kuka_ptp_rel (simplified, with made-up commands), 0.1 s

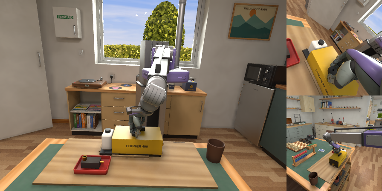R joints 26 79 265 -22 -109 142, 601 -358 416, 0 -1 -100, -98 -18 0, 24, tips 16 28 122, 24 66 123, 6 67 123, -8 28 65, -17 31 56. Torso joints 706. Base. Camera 1175 -510 758, -92 29 -28, 29 96 5

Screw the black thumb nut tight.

PTP_REL {A1 -0.27, A2 -0.05, A3 -2.3, A4 -1.12, A5 0.67, A6 -2.08}
GRIP(24.2)
SET_thumb({thumb_x 0.6, thumb_y -1.1, thumb_z 0.1})
